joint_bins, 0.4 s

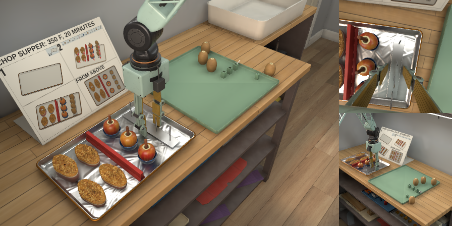R joints -23 49 95 0 36 20, 800 323 31, 0 0 -100, 5 -100 0, 57. Torso joints 158. Camera 211 810 728, 54 -53 -65, -71 -71 -1

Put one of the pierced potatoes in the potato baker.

130 115 126 128 143 126 83 128
